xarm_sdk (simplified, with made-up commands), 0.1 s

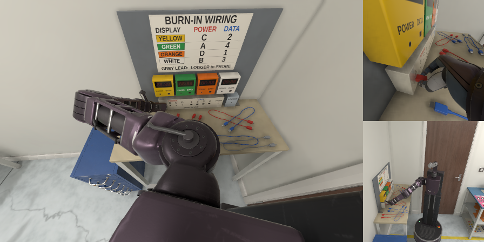R 295 -587 47, 12 -61 -78, -98 -20 0, 1, tips 8 33 103, 12 54 106, 6 38 52, -9 36 47, -18 35 43. Base. Head -78 52. Camera 64 -73 606, 13 -60 -79, -98 -21 0
arm.set_servo_cartesian([295.0, -587.4, 46.7, 179.7, -38.5, -78.2])
arm.set_gripper_position(7)
arm.move_thumb(7.6, 32.8, 102.7)
arm.move_index(12.4, 54.4, 106.3)
arm.move_middle(5.5, 37.9, 52.3)
arm.move_ring(-8.9, 36.2, 47.2)
arm.move_little(-18.4, 35.3, 43.0)
base.move(0.0, 0.0, 0.0)
head.move(-77.9, 52.1)

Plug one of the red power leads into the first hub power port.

arm.set_servo_cartesian([296.0, -588.5, 46.1, 179.8, -38.5, -78.0])
arm.set_gripper_position(0)
arm.move_thumb(11.6, 46.3, 97.2)
arm.move_index(15.4, 35.4, 99.3)
arm.move_ring(-9.1, 36.4, 47.0)
arm.move_little(-18.1, 35.3, 43.0)
base.move(0.1, 0.1, 0.0)
